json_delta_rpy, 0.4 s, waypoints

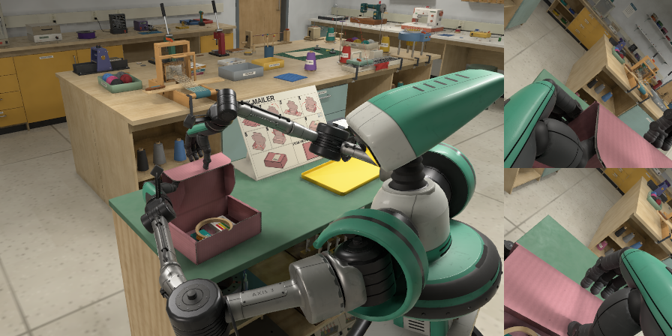R 642 1 224, 6 -3 -100, 97 -22 7, 43, tips 15 15 125, 21 73 125, 4 73 125, -12 74 121, -27 77 109. L 674 77 176, 14 -98 -15, -99 -15 8, 3, tips 18 -36 123, 17 -53 125, 5 -54 126, -12 -57 121, -26 -62 109. Base. Camera -133 835 734, 52 -74 -43, -82 -58 0

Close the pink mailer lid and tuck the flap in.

{"right": {"position": {"x": 3.7, "y": -0.9, "z": -14.1}, "rotation": {"roll": 2.5, "pitch": 9.7, "yaw": 0.0}, "grip": 0.35, "thumb": {"thumb_x": -0.3, "thumb_y": 10.2, "thumb_z": -1.0}, "index": {"index_x": -1.0, "index_y": -4.6, "index_z": -1.0}, "middle": {"middle_x": 0.0, "middle_y": -2.4, "middle_z": -0.9}, "ring": {"ring_x": -1.0, "ring_y": 0.0, "ring_z": 0.0}, "little": {"little_x": 0.0, "little_y": -1.0, "little_z": 0.0}}, "left": {"position": {"x": 1.3, "y": -0.1, "z": -7.7}, "rotation": {"roll": 0.6, "pitch": 0.9, "yaw": 0.2}, "grip": 0.00, "thumb": {"thumb_x": 2.0, "thumb_y": -27.4, "thumb_z": -12.2}, "index": {"index_x": 2.3, "index_y": 16.8, "index_z": -7.4}, "middle": {"middle_x": 0.3, "middle_y": 9.8, "middle_z": -5.3}, "ring": {"ring_x": 0.3, "ring_y": 3.1, "ring_z": -1.2}, "little": {"little_x": -0.3, "little_y": 2.3, "little_z": -0.6}}, "base": {"forward": 0.0, "left": -0.1, "turn_left": 0.0}}
